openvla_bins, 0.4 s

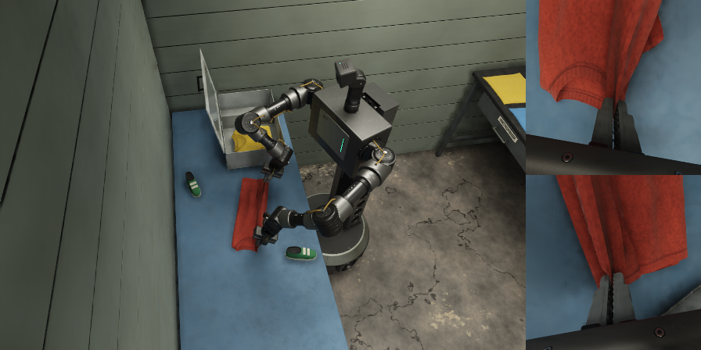R 17 26 2156, -34 54 77, -93 -29 -21, 3. L -21 331 1927, -34 53 78, 93 29 20, 4. Base. Camera 1772, 0 -60 -80

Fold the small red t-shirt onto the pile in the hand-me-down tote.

143 132 130 128 130 126 8 139 131 130 127 129 127 6 128 128 128
